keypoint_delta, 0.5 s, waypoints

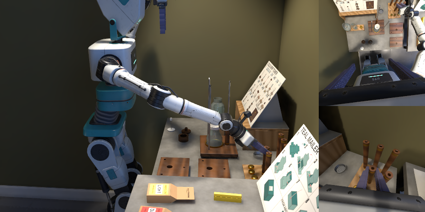R 460 711 1308, 76 64 10, 13 0 -99, 23. L 13 205 1706, 0 100 0, -5 0 -100, 128. Base. Camera 1555, -1 34 94, 100 3 0

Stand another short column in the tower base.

R499471501501500489499500509 L500500500 B500500500
